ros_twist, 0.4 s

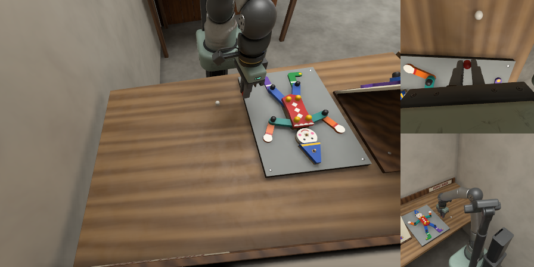R 454 15 69, 0 0 -100, -99 -14 0, 15. Camera 852 -127 517, -51 -3 -86, 10 99 -9

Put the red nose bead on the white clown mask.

twist: {linear: {x: 0.186, y: 0.168, z: 0.070}, angular: {x: 0.00, y: 0.00, z: 0.00}}
gripper: {position: 0.000}
